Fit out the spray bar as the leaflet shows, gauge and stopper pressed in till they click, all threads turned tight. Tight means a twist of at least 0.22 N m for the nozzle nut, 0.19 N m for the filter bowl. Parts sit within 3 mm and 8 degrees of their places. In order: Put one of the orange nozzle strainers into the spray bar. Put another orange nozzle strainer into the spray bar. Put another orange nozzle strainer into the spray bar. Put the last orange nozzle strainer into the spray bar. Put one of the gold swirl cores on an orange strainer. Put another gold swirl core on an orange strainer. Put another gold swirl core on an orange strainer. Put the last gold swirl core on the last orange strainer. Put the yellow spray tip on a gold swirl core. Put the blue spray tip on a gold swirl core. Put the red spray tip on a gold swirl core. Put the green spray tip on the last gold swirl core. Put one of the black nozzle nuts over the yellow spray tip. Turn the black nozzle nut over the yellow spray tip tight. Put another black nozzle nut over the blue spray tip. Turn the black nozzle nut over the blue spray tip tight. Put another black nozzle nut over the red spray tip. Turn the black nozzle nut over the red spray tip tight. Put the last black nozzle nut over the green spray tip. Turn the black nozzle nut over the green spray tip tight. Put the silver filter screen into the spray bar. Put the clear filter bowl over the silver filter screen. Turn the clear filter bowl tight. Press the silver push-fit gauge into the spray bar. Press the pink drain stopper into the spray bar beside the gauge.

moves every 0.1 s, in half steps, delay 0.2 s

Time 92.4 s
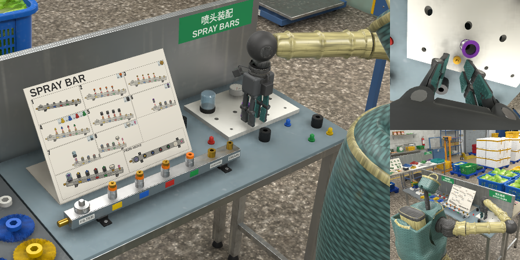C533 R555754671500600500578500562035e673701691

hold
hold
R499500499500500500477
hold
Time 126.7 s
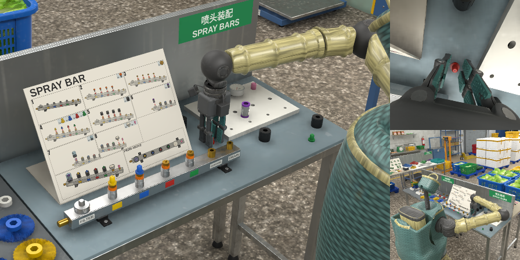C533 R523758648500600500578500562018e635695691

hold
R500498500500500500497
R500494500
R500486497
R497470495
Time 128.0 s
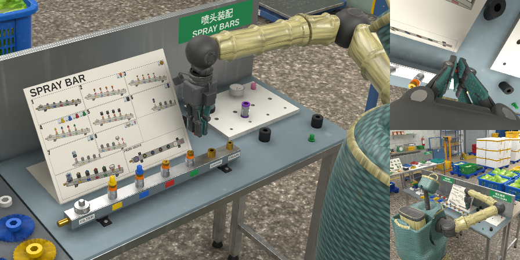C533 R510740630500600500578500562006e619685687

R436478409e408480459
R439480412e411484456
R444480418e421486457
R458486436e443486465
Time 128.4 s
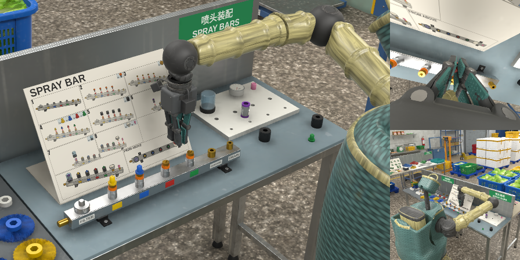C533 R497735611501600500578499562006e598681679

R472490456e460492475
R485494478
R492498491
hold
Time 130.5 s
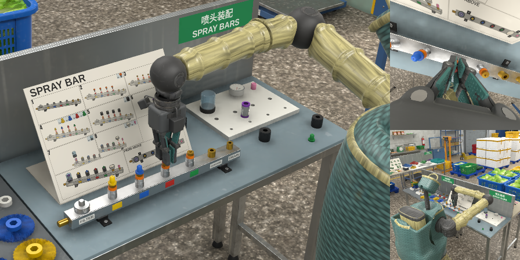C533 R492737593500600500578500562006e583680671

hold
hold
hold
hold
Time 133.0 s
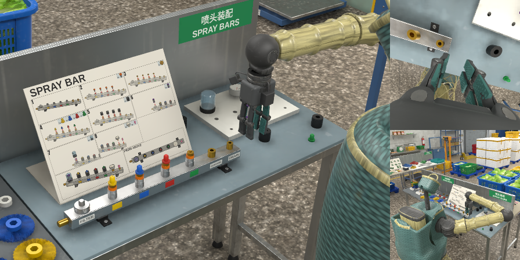C533 R552737629500600500578501562036e655687691

R593524555e629528478
R593526555e623528470
R593526555e624526463
R590524553e618526457
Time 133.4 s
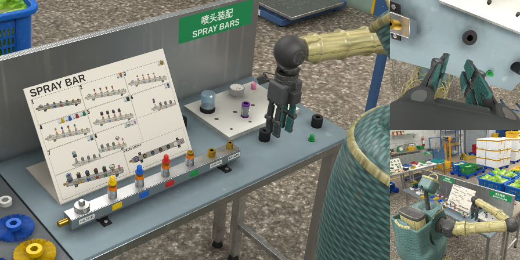C533 R572743641499600500578501562036e683693688

R581520550
R562516539
R543512524
R523506513
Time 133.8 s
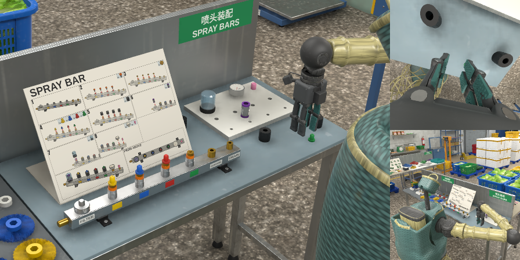C533 R591748653500600500578501562036e708699679

R510502506
hold
hold
hold
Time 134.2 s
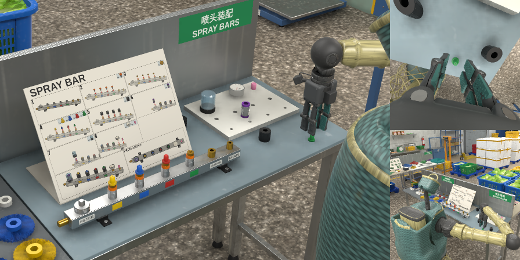C533 R598750657500600500578500562036e716701675

hold
hold
R499498499
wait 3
R499512499
R499526499
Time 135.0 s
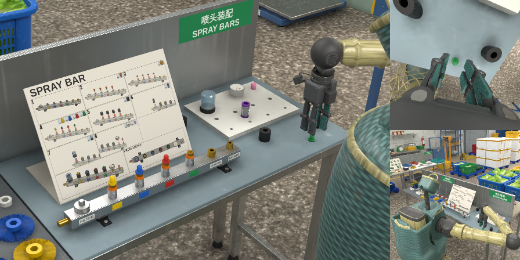C533 R598750657500600500578500562036e716700675

R500536500
R500536500
R499526499
R499512499
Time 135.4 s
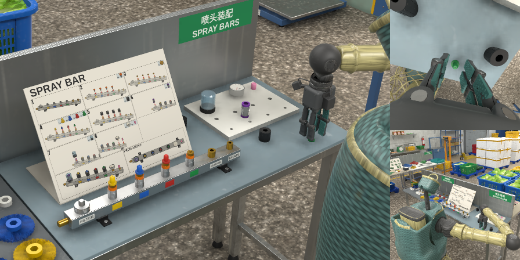C533 R598755657500600500578500562036e716701675

hold
R501500499
R500500500500500500470
R499500499
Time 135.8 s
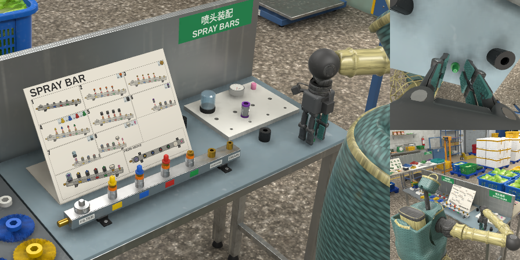C533 R598758657500600500578500562036e716702675

hold
hold
R500498500
R500494500
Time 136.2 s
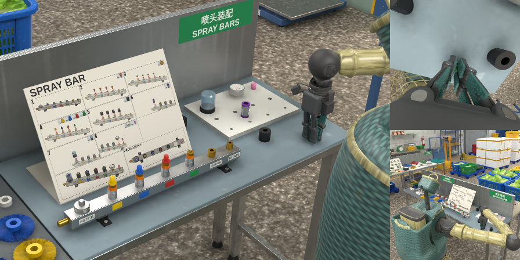C533 R598758657500600500578500562007e716702675

R499488499500500500497
R491476495
R478464489
R455458476
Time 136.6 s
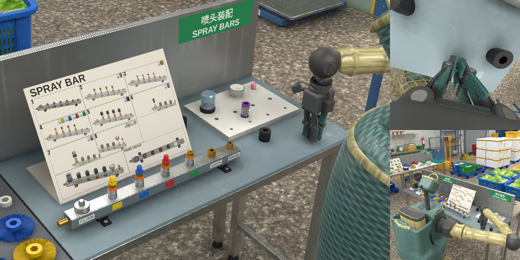C533 R597756657500600500578500562006e716702675

R430458465e415482542
R414466456e394482547
R408476453e384478544
R406480452e380478538
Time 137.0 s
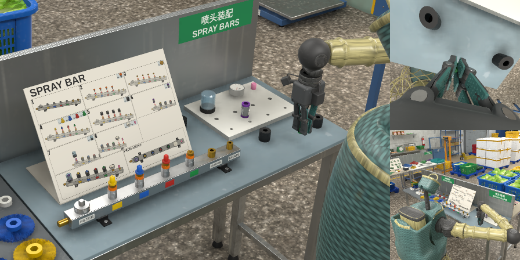C533 R586748651500600500578500562006e705698681

R406482452e377478530
R405482453e378476523
R406482452e379476516
R406482452e382478510
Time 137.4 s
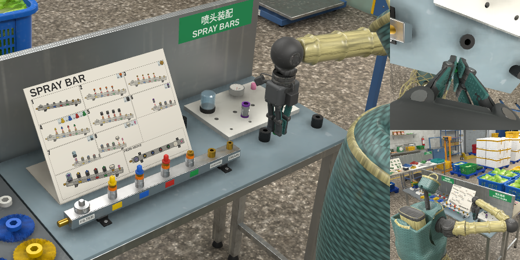C533 R566744641501600500578500562006e678693689

R406484452e384478504
R408484453e387484498
R408482453e385484491
R408484453e387484486
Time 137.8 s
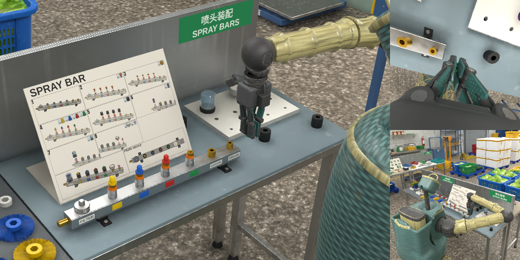C533 R546740631501600500578499562006e652688692

R405482453e391480481
R405482453e397482478
R408482453e401482473
R414484456e408488472
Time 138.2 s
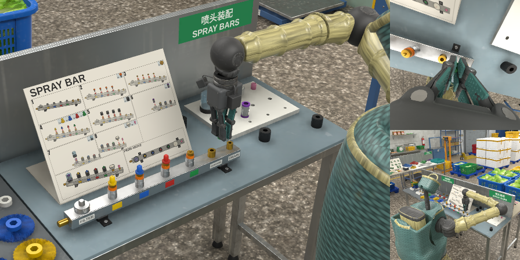C533 R525736621501600500578499562006e627684689

R421486459e419486471
R439490470e439490475
R459492480e461496484
R480494490
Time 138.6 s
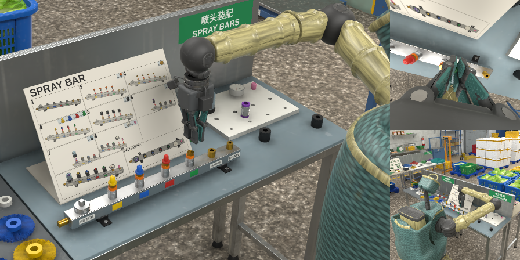C533 R507733612501600500578499562006e606681683

R493496496
R499498499
hold
hold
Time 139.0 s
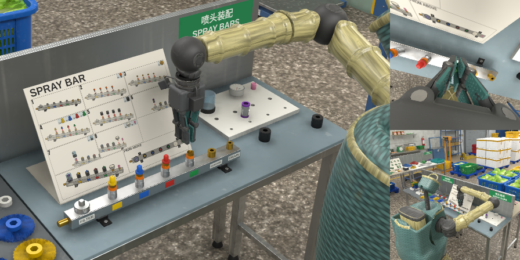C533 R503732610500600500578500562006e601680680

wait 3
R500502500
hold
hold
R501498499
hold
R505500494
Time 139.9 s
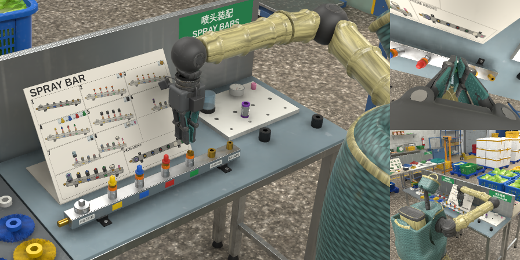C533 R503733610500600500578500562006e601680680

R510504485
R516506476
R518508473e496506499
R514508481
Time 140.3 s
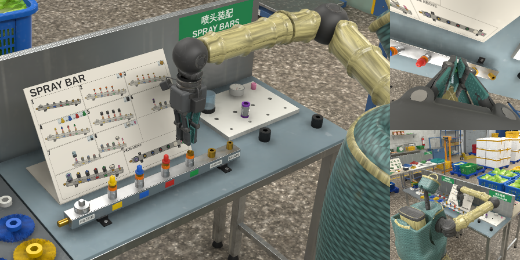C533 R505733609500600500578500562006e601680680

R505506491
R501506499
R501510499
R500514500
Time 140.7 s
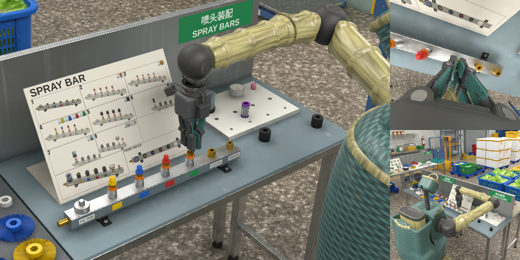C533 R507734605500600500578500562006e601681680

R500512500
R499508499
hold
hold
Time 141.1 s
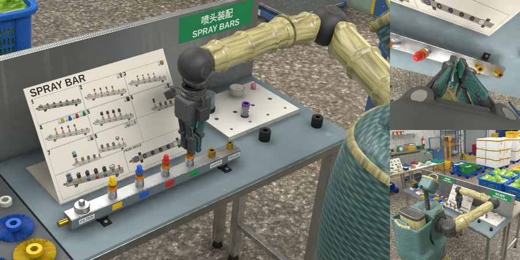C533 R507737605500600500578500562006e601681680

hold
R501498499500500500530
hold
R500500500
hold
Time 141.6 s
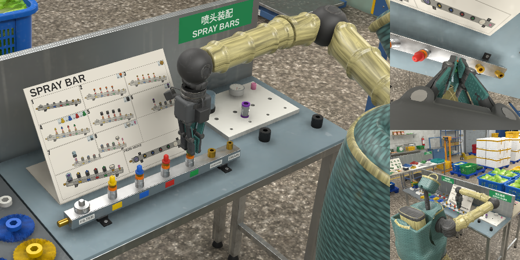C533 R507737605500600500578500562008e600681680

hold
hold
R500496500
R500492500
R500486500
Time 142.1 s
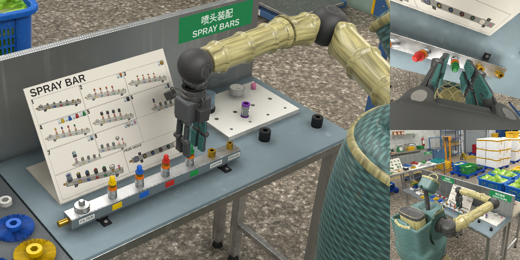C533 R507737605500600500578500562036e601681680

R501478499e503492500
R503464503e506488500
R506452511e513480501
R520452529500500500516e536480511
